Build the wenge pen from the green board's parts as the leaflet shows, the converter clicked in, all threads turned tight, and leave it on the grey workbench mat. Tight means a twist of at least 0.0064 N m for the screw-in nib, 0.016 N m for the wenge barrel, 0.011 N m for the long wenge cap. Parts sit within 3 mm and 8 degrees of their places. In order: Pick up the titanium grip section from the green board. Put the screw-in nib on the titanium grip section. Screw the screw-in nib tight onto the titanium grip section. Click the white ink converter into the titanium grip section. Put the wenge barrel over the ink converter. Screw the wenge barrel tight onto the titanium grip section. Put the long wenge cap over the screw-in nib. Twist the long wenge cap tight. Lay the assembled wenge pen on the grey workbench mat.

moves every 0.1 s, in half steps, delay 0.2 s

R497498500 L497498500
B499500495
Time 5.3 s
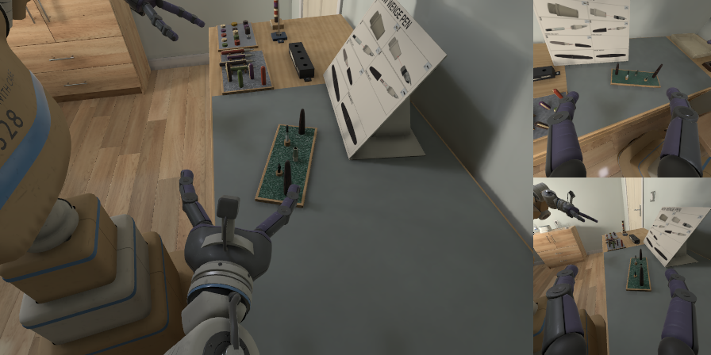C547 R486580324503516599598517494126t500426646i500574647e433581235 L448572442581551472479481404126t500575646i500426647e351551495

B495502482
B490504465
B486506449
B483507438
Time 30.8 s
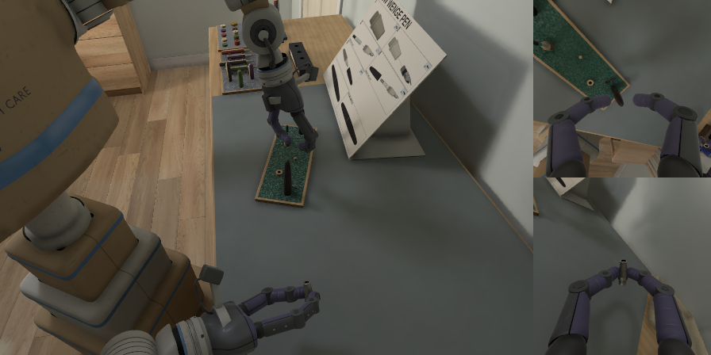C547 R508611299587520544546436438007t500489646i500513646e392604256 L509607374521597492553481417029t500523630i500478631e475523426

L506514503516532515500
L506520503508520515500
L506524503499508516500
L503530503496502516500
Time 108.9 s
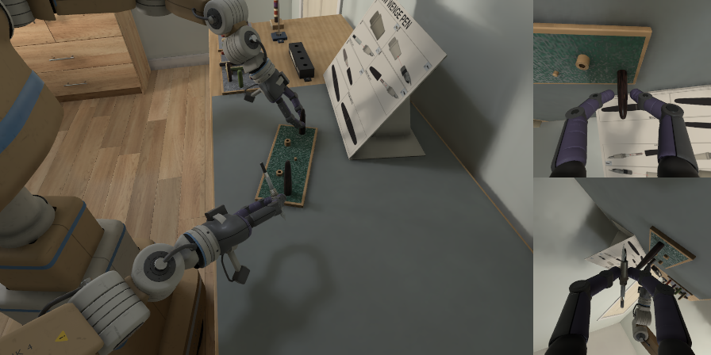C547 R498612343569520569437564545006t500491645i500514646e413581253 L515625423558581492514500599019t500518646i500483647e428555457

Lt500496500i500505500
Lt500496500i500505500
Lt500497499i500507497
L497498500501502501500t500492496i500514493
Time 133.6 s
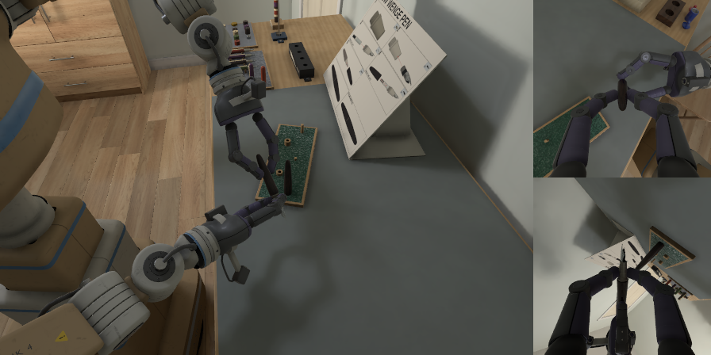C547 R497611343569520569437564545006t500489646i500512645e413580253 L493600353535574443428483433011t500514646i500487647e433525432

L497498500470438548500t500509500i500490500
L499498501465422560500t500506500i500492500
Rt500522488 L496498502462418563500i500495500
L496498502462418563500
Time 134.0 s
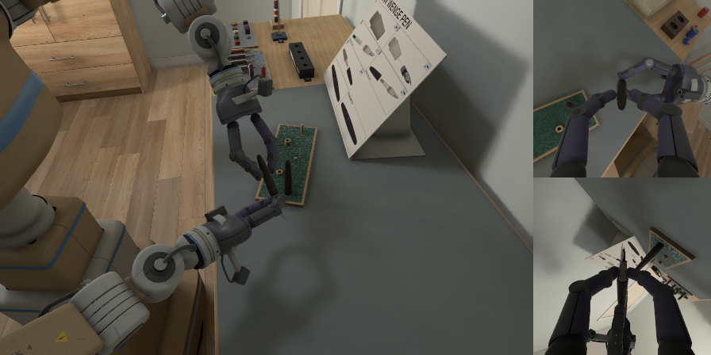C547 R498612343569520569437564545006t500489646i500512645e413580253 L493600353535574443456459420025t500522646i500480647e433529434

L497496503463420561500
L497496500462418563500e504526501
L497498500460418561500
L497498500460418561500
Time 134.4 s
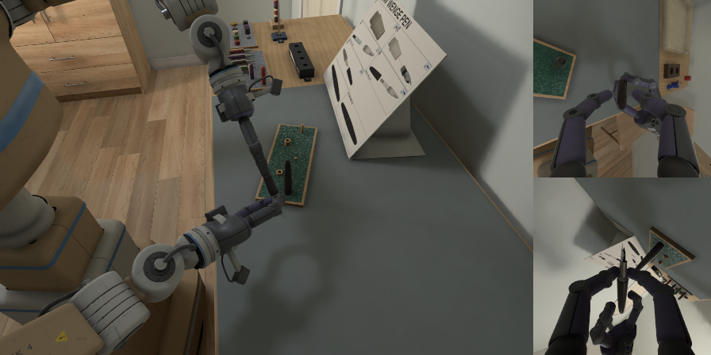C547 R498612343569520569437564545006t500489646i500512645e413580253 L493600353535574443527434430029t500523646i500477647e434535436

L499496501462418563500
L497496500462420563500
L497498500463420561500
L497498500463420561500
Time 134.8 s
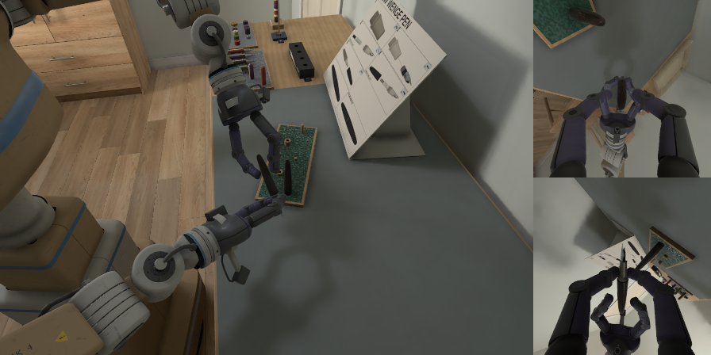C547 R498612343569520569437564545006t500489646i500512645e413580253 L493600353535574443583447482029t500523646i500477647e435541437

L497498500462418563500
L496498502460418561500
L496498502460420561500
L497496500461418564500
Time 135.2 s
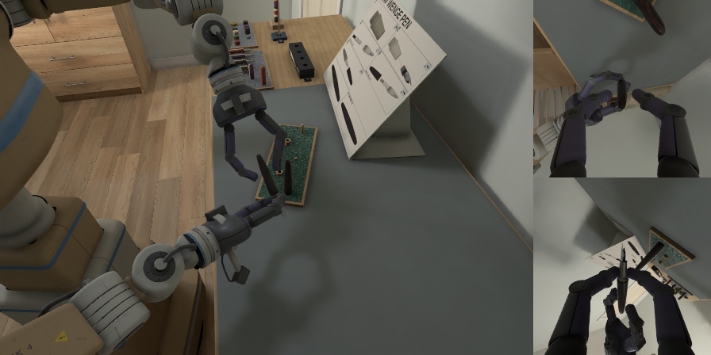C547 R498612343569520569437564545006t500489646i500512645e413580253 L493600353535574443590490543029t500523646i500477647e435547436

Ri500473486 L497496500461418564500e502522486
L497498500462418563500
L496498502462418563500
L497496500463420561500
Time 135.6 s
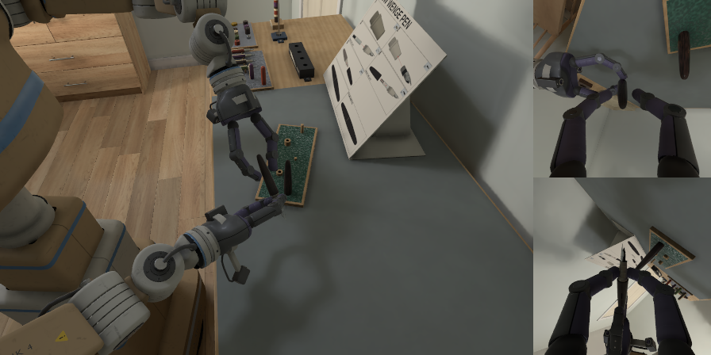C547 R498612343569520569437564545006t500489646i500513645e413581253 L493600353535574443545540580029t500523646i500477647e435553435

L497498500463420561500
L497498500460418561500
L496498502460418561500
L496496502462418563500
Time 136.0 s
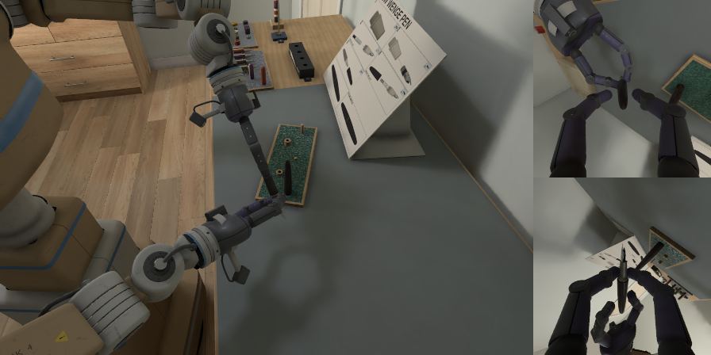C547 R498612343569520569437564545006t500490646i500513645e413581253 L493600353535574443474566570029t500523646i500477647e435558433

L497496500462418563500
L499498501462418563500e498512487
L497498500462418563500
L497496500460418561500
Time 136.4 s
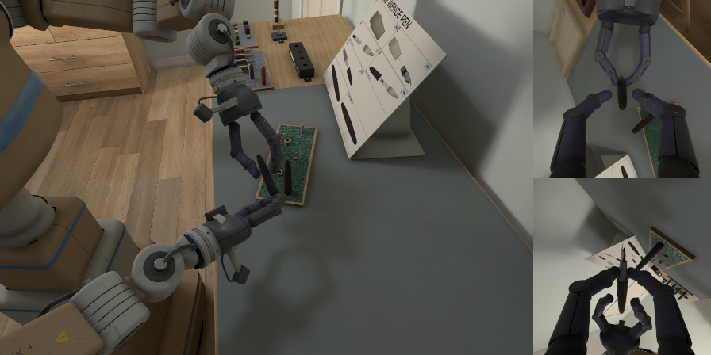C547 R498612343569520569437564545006t500490646i500513645e413581253 L493600353535574443418554520029t500523646i500477647e434562431

L496498502460418561500
L496498502462418563500
L497498503465424560500
L497496500476452538500
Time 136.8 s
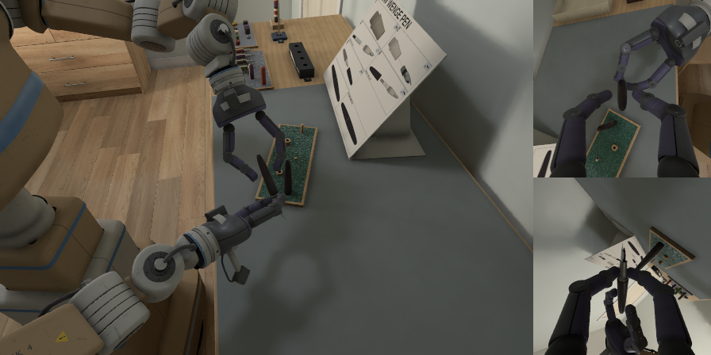C547 R498612343569520569437564545006t500490646i500513645e413581253 L493600353535574443410510458029t500523646i500477647e433566428

L497496500491480513500
hold
hold
Lt500496500i500505500
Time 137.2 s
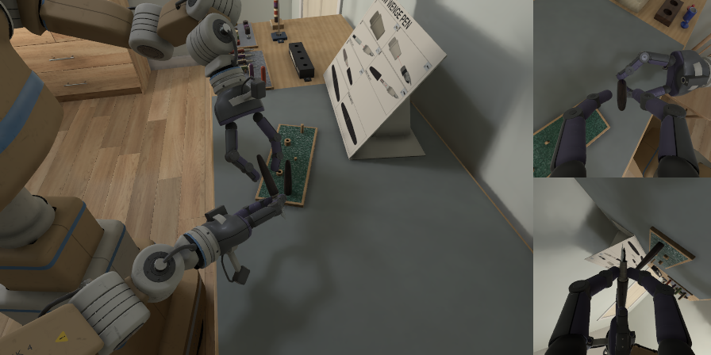C547 R498612343569520569437564545006t500490646i500513645e413581253 L493600353535574443427484434029t500523646i500477647e433568426

L497500500500500500500
Lt500496500i500505500
Lt500496500i500505500
Lt500496500i500505500
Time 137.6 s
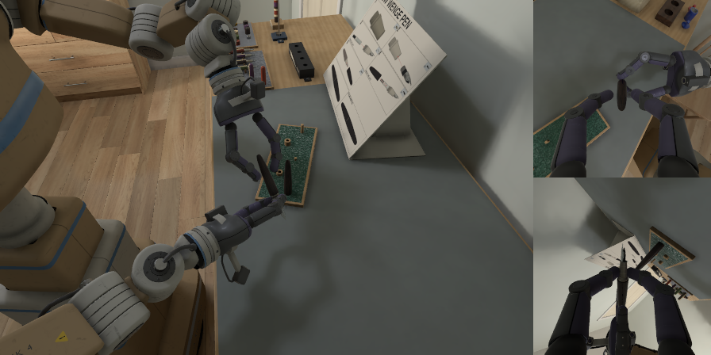C547 R498612343569520569437564545006t500490646i500513645e413581253 L493601353535574443427484434022t500520646i500481647e433568426

Lt500496500i500505500
Lt500496500i500505500
L496496502503506494500t500496500i500506500
L496496502517534472500t500499499i500504498
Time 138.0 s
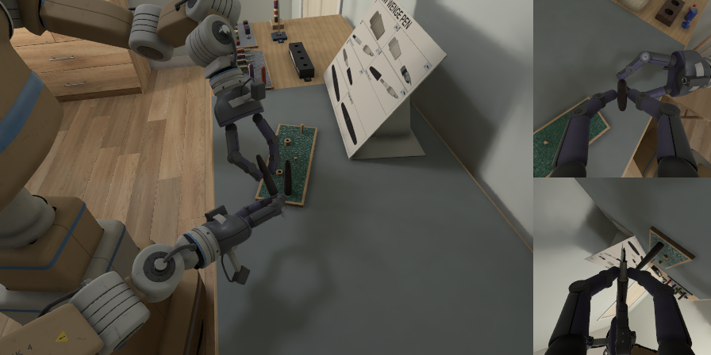C547 R498612343569520569437564545006t500490646i500513645e413581253 L493601352535574443427484434013t500515646i500486647e433568426

L499498501532564450500t500496498i500509496
L499496501540580439500t500492496i500513493
L497496503539584436500i500512495
L496496502539586436500t500491497i500512495
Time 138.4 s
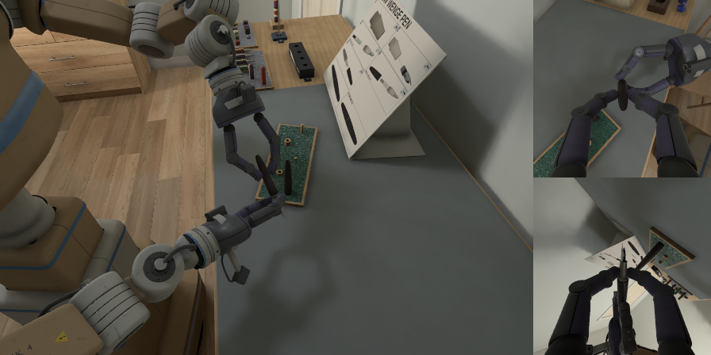C547 R497612343569520569437564545006t500490646i500513645e413581253 L493601353536574444410511458010t500515646i500488647e433566428

L497496503539586436500
L496496502541586434500
L497496503539584436500
L496496502541586434500
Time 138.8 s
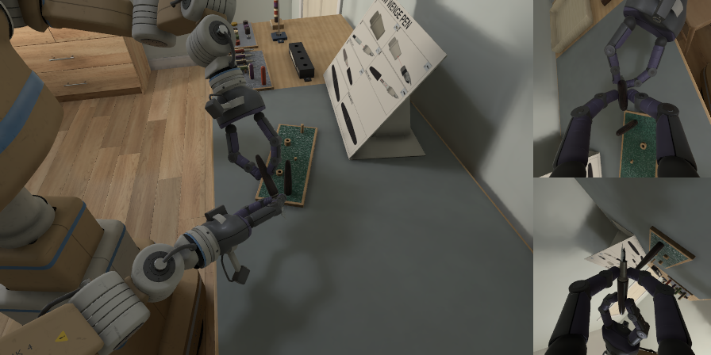C547 R497611343569520569437564545006t500490646i500513645e413581253 L493601353535574443420556523009t500514646i500488646e434562431

L496498502539584436500e505470510
L496496502541586434500
L497496503541586434500
L497496503539584436500
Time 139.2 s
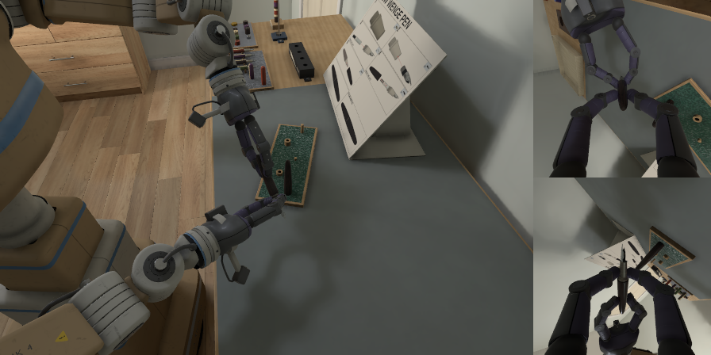C547 R498612343569520569437564545006t500490646i500513646e413581253 L493601352535574443481565573009t500514646i500488646e435556434

L496498502539584436500
L497496500541586434500
L499496501541586434500
L497496503539584436500
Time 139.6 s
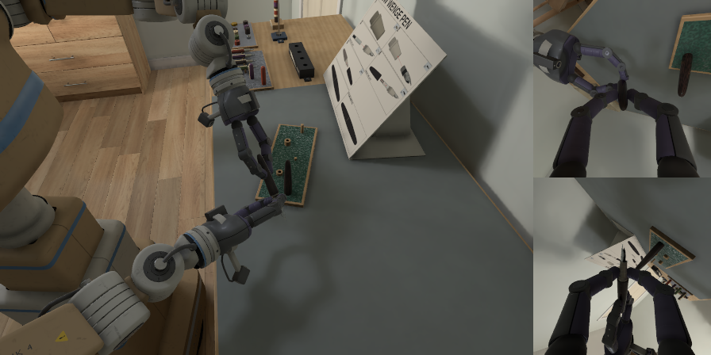C547 R498612343569520569437564545006t500490646i500513646e413581253 L493601352535574443554534577009t500514646i500488646e435551436

L496496502539584436500
L496496502541586434500
L497496500541584434500e501462496
L497496500539586433500
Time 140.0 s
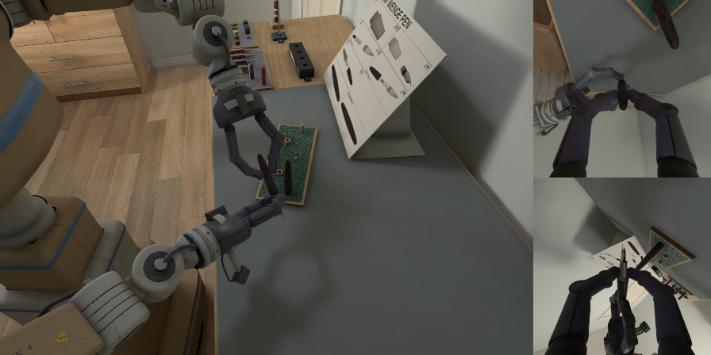C547 R498611343569520569437564545006t500490646i500513646e413581253 L493601352535574443593482533009t500514646i500488646e435545436

L496496502541586434500
L497496503541586434500
L497496503539584436500
L497496503539584436500
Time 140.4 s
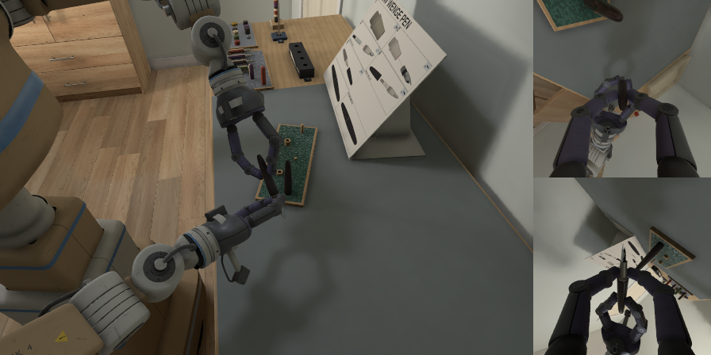C547 R498611343569520569437564545006t500490646i500513646e413581253 L493601352535574443573440467009t500514646i500488646e435538436

L496496502538582437500
L497496500532568448500
L499496501524548462500
L497496503513528480500
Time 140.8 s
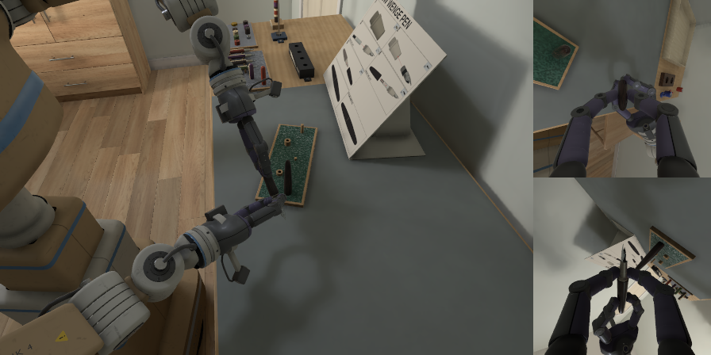C547 R497611343569520569437564545006t500490646i500513646e413581253 L493601352535574443511436424009t500514646i500488646e434532435

L496496502504510493500
hold
hold
L497496503511522483500
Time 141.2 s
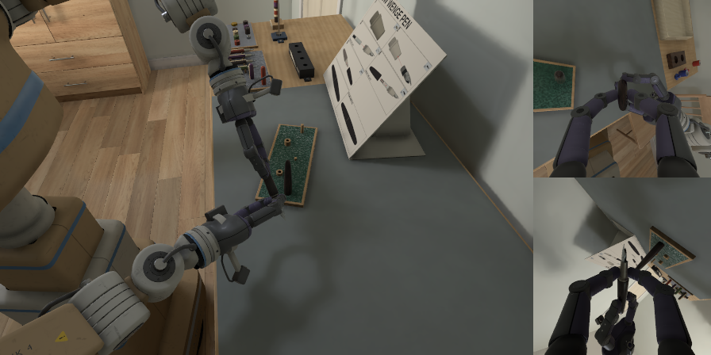C547 R498611343569520569437564545006t500490645i500513646e413581253 L493601352535574443489443419009t500514646i500488646e434531434

L497496503520544467500
L497496500524550462500
L497496500521544465500
Ri500471484 L497496500515528478500
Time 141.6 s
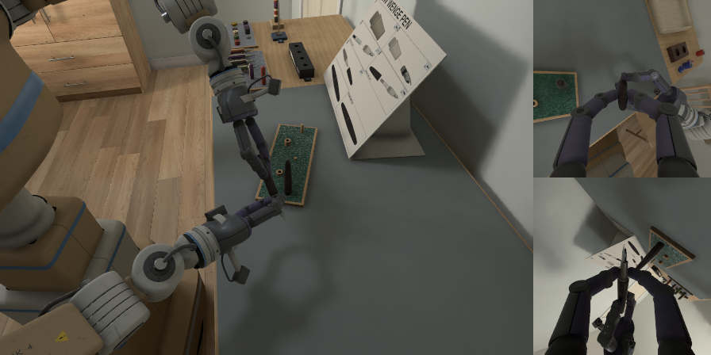C547 R498611343569520569437564545006t500491645i500514646e413581253 L493601353535574443466453418009t500514646i500488646e433529433

hold
hold
hold
Rt500510495i500484493 Lt500487494i500517492
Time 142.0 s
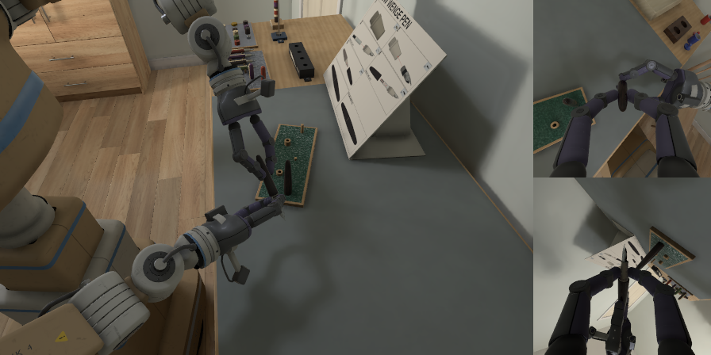C547 R498612343569520569437564545006t500491645i500514646e413581253 L493601352535575443447466422009t500514646i500488646e433527432

Rt500499500i500499500
Rt500498500i500502500 Lt500492497i500511496
Rt500496500i500503500 Lt500494498i500509497
Rt500489500i500509499
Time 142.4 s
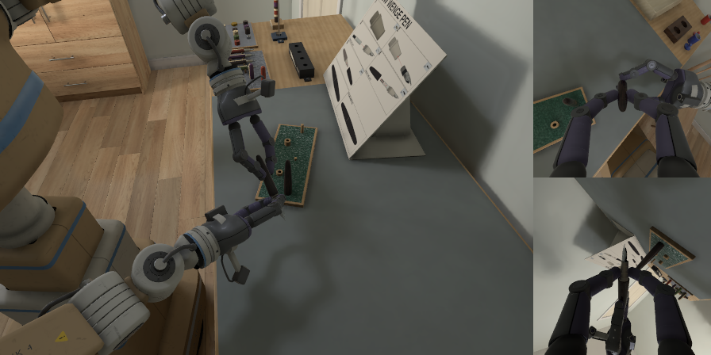C547 R497611343569520569437564545009t500490645i500516647e413581253 L493601352535575444447466422009t500513645i500488646e433527432

Rt500487500i500509499
Rt500491501i500506500 L499502499t500493497
Ri500501501 L501508493
L505514488
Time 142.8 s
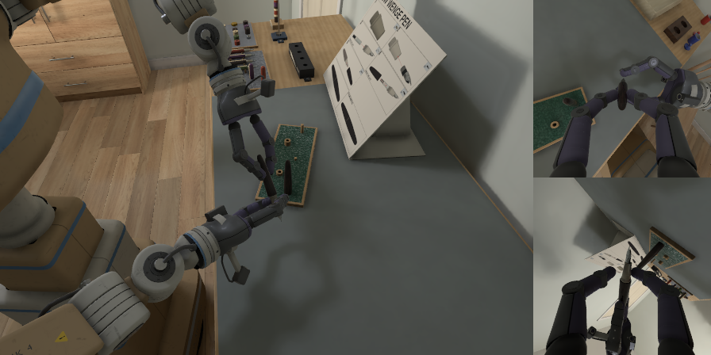C547 R498612343569520569437564545029t500478645i500523646e413580253 L493601352535575443447466422010t500514646i500488647e433528432

Ri500499500 L506516487
L506514487
L504512490499500499500
L501504496
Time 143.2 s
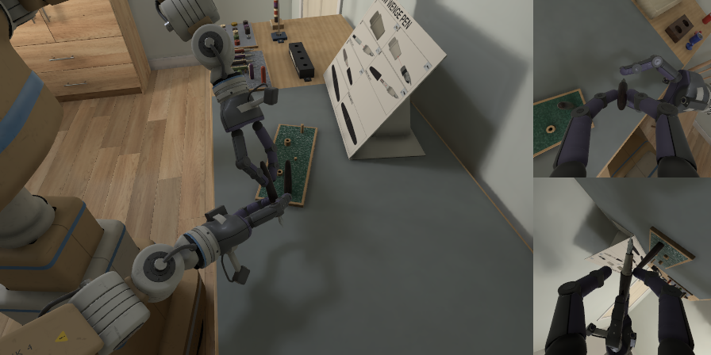C547 R498612343569520569437564545030t500476646i500523647e413580253 L495604350535575443447466422009t500514646i500488647e434531428

hold
hold
hold
hold
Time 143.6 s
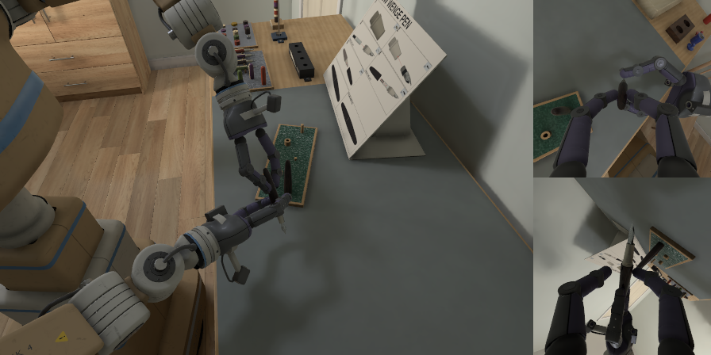C547 R498611343569520569437564545030t500476646i500523647e413580253 L495606349535574443447466422009t500514646i500488647e434532428

hold
R493498502499500499500t500505500i500495500
R489500503
R490500502t500505500i500495500
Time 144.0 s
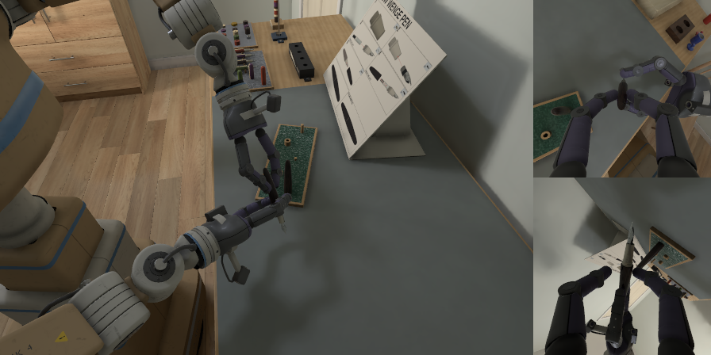C547 R498612343569520569437564545030t500477646i500523647e413581253 L495606349535574443447466422009t500514646i500488647e434532428

Rt500505500i500495500
Rt500505500i500495500
Rt500505500i500495500
Rt500503500i500498500
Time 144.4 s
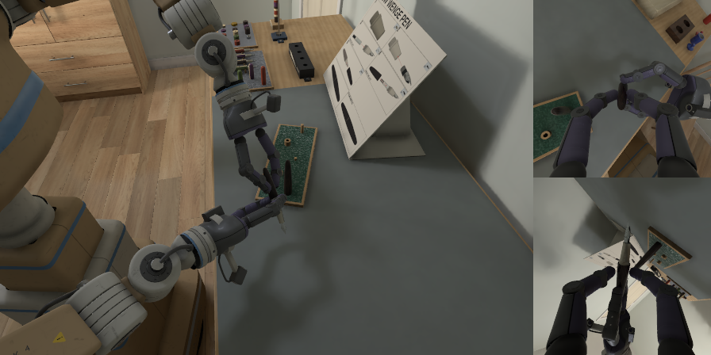C547 R496612343570520569437564544017t500483646i500517647e413581253 L495606349535574443447466422009t500514646i500488647e434532428

Rt500507497i500488495
Rt500515493i500477489
Rt500521489i500469483
hold
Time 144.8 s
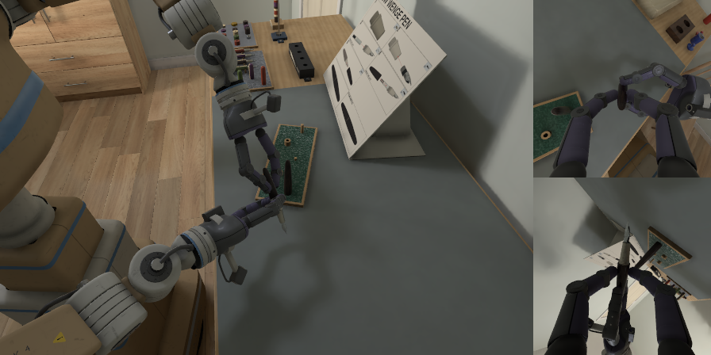C547 R496612343569520569437564544012t500486646i500515647e413581253 L495606349535574443447466422009t500514646i500488647e434532428

Ri500470484
Lt500495498i500507497
Lt500498499i500503499
Lt500501500i500499500
Lt500503500i500497500
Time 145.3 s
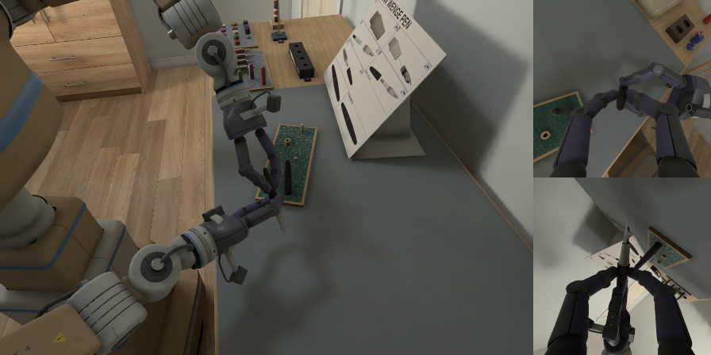C547 R496612343569520569437564544010t500487645i500514646e413581253 L495606349535574443447466422010t500514646i500487647e434532428

L496496502499498501500t500505500i500495500
L493490507495488509500t500514500i500487499
L489480515488476519500t500510500
L483466525480456533500i500492500
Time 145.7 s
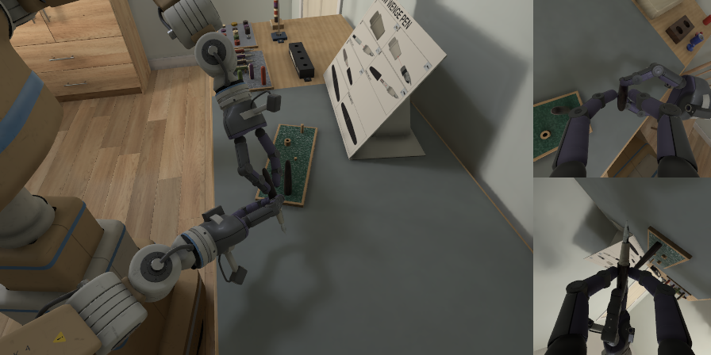C547 R496612343569520569437564544010t500487645i500514646e413581253 L495605349535574443450463421022t500520646i500482647e434532429

L479458535472440545500
L485466538468430552500
L495482536469428555500e497506527
L503496530470426554500
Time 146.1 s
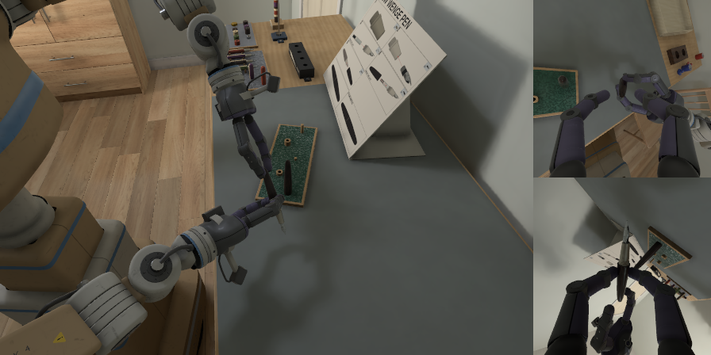C547 R496612343569520569437564544010t500487645i500514646e413581253 L492598355536574444496441420036t500527646i500474647e433530438

L510504528470424554500
L511512526471424552500
R497498500506502505500 L513514528471422552500
R497498500531508531500 L513512528473422551500
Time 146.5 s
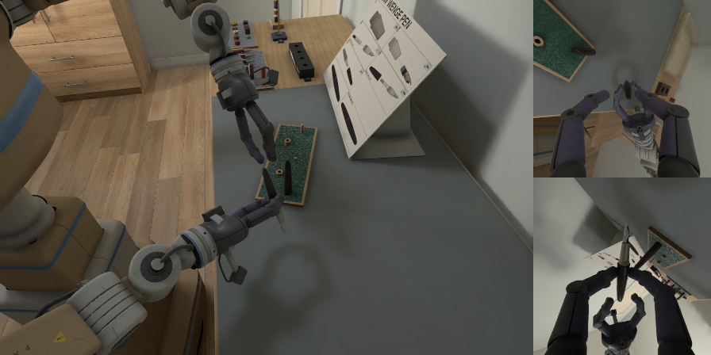C547 R496612343569520569437564544010t500487645i500514646e413581253 L494600361536576447558437449036t500527646i500474647e433534441

R496498502558516558500 L513514528471420552500
R496498502573522572500 L514514526473422548500
R497496500577522576500 L514514526471420547500
R499496499577522576500 L513512528470420545500
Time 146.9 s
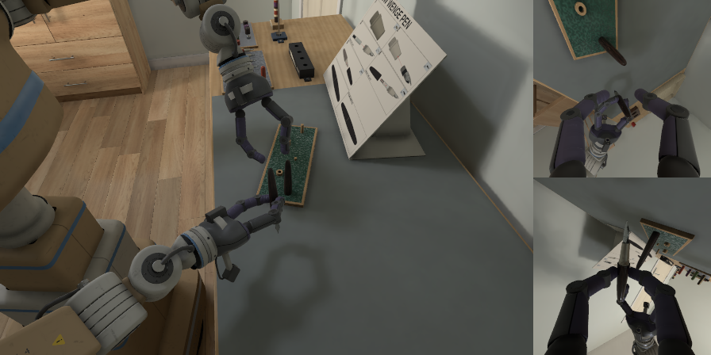C547 R496612343569520569428521566010t500487645i500514646e411585254 L497603367536579451592460503036t500527646i500474647e434540441

R499496501576522574500 L513512528472422542500
R497498503576522574500 L510510522479436535500
R497498500576520574500e489520515 L506506514484454523500
R499498499576522577500 L502502507491476513500
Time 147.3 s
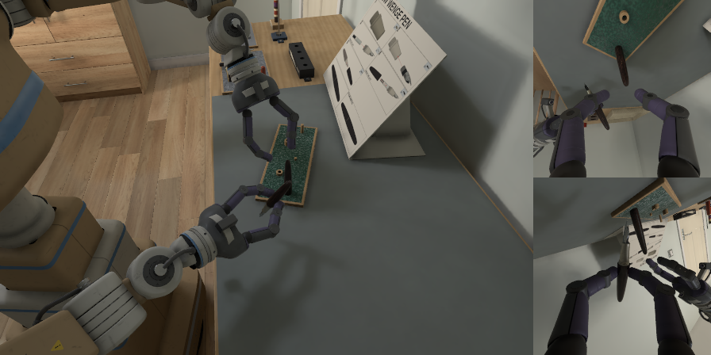C547 R496612344570520569448448567010t500487645i500514646e407591256 L501606373537582456582493556036t500527646i500474647e434545441

R497496500576522577500
R496496502576522574500
R497496500577522576500 L496496499500500500500
R499496501577522576500
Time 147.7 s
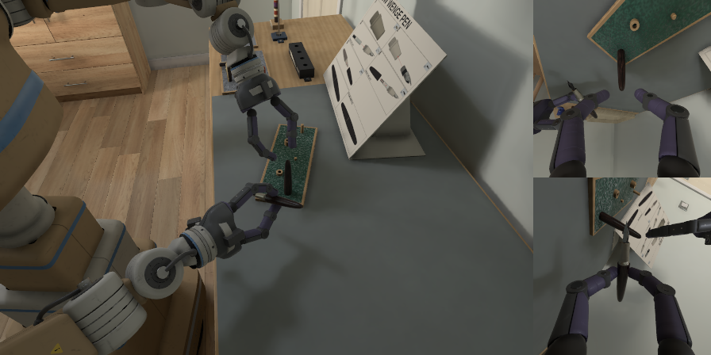C547 R496612343570520569498404529010t500487645i500514646e404596259 L501607373537582456576500565036t500527646i500474647e434545440

R499496501576522574500
R497498500576522574500
R497498500571520570500
R497496500547512546500
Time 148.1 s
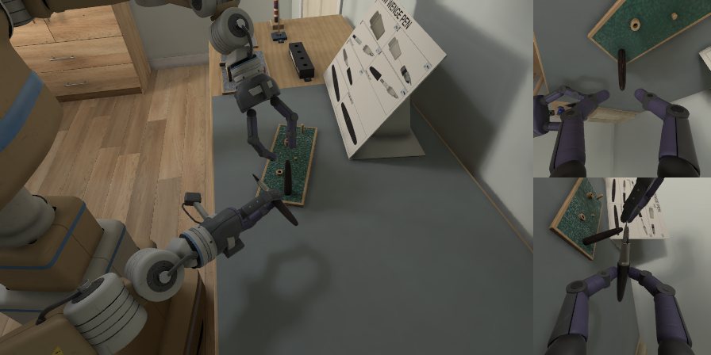C547 R496612343570520569549417474010t500487645i500514646e400602264 L501607373537582456576500565036t500527646i500474647e434545440

R497496500518506519500
hold
hold
L499508499t500496500i500504500
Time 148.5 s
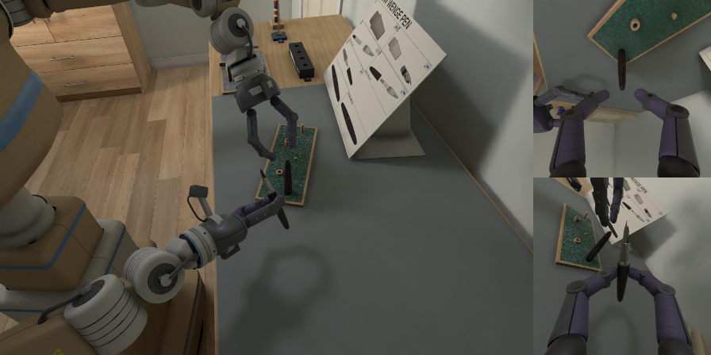C547 R496612343570520569563436455010t500487645i500514646e399604267 L501607373537582456576500565036t500527646i500474647e434545440

L500520497t500497500i500506499
L503540494t500497501i500504500
L507554493t500496499i500507498
L507556490501500499500t500500501i500501500
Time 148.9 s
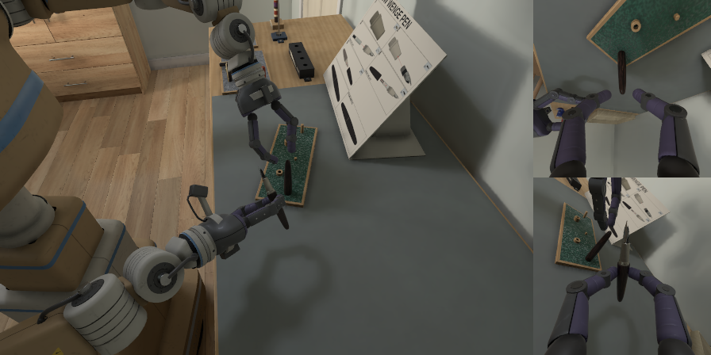C547 R496612343570520569563436455010t500487645i500514646e399604267 L502611373537582456576501565029t500524646i500478646e435548439

L505546491t500499500i500499500
L503536494t500501500
L500524497
L499510499
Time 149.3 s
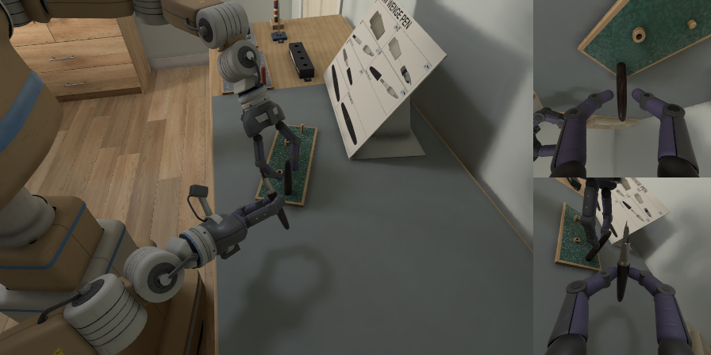C547 R496612343570520569563436455010t500487645i500514646e399604267 L504622371537582457576500565027t500522646i500479646e435554435

hold
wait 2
L497496500499498499500t500496500i500504500
L496496499497496500500
Lt500496500
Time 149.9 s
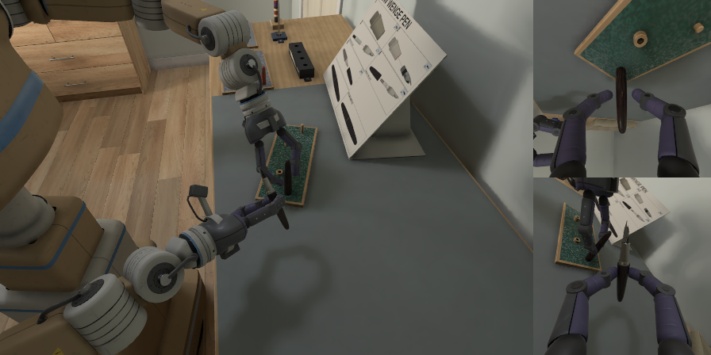C547 R496612343570520569563436455010t500487645i500514646e399604267 L504624371537582457576500565028t500523646i500478646e435555435

L496496502500500500500t500496500i500504500
Lt500496500i500504500
Lt500496500i500504500
Lt500496500i500504500
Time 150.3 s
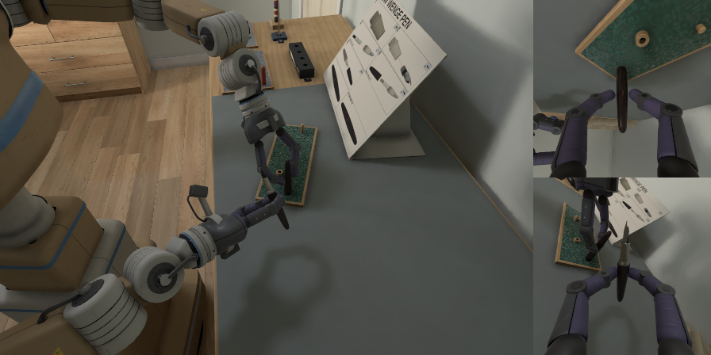C547 R496612343570520569563436455010t500487645i500514646e399604267 L504623370538582457575500566018t500517646i500483646e435555435

Lt500499499i500503499
L497498500500502500500t500494497i500510496
L497496500t500490495i500517492
L496488499t500488495i500518492
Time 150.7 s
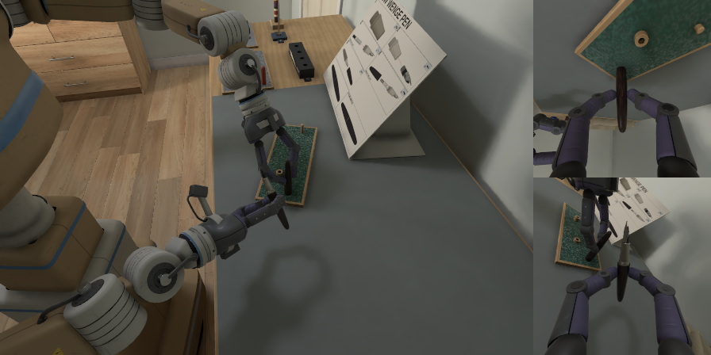C547 R496612343570520569563436455010t500487645i500514646e399604267 L504624371538582456575500566013t500515645i500485646e435555435

L496476499
L497456500
L496438502
L489426501497498497500
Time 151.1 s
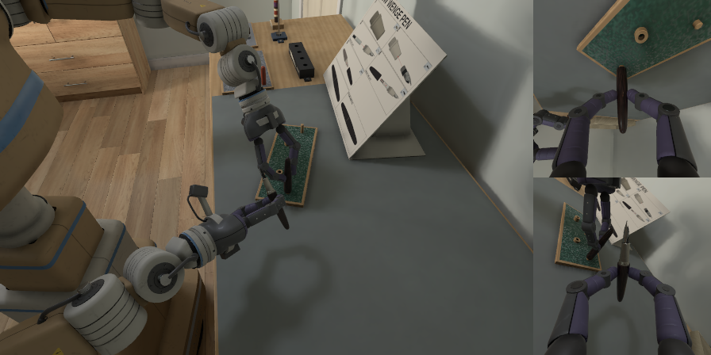C547 R496612343570520569563436455010t500487645i500514646e399604267 L504619370538582456576500565011t500514645i500486645e435553435

L483426498494496495500e497466527
L471434496485490489500
L462442495475486486500
L456446495469484483500
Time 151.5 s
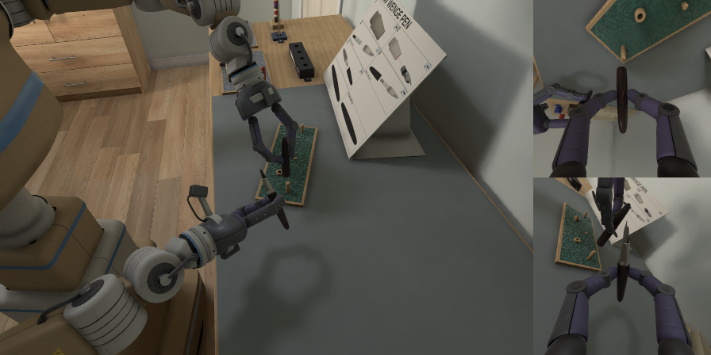C547 R496612343570520569563436455010t500487645i500514646e399604267 L501605370543578454573500568011t500514645i500486645e434547443

L454448494468486482500
L454448491467486483500
L453448489465486482500
L453448489467488483500
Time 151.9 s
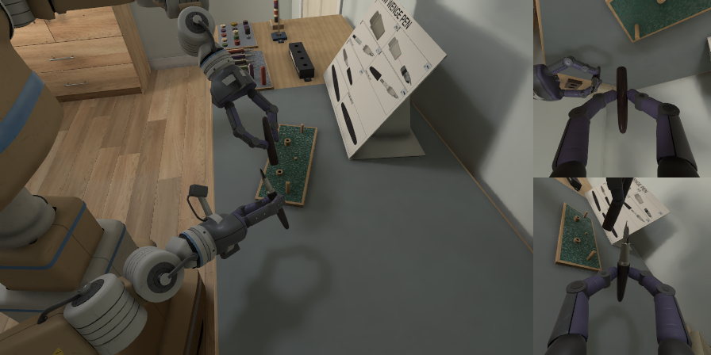C547 R496612343570520569563436456010t500487645i500514646e399604267 L492594368557560444566508575011t500514645i500486645e429552457

L454450491467490483500
L460458488467492483500
L470472486471492487500
L485494484483496492500
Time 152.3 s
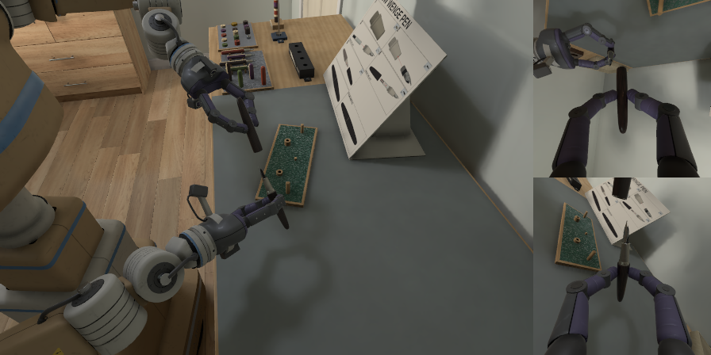C547 R496612343570520569563436456010t500487645i500514646e399604267 L484584366568538437561518577011t500514645i500486645e423560466

L499512480493498496500
L508522480
L508522483
L504512490
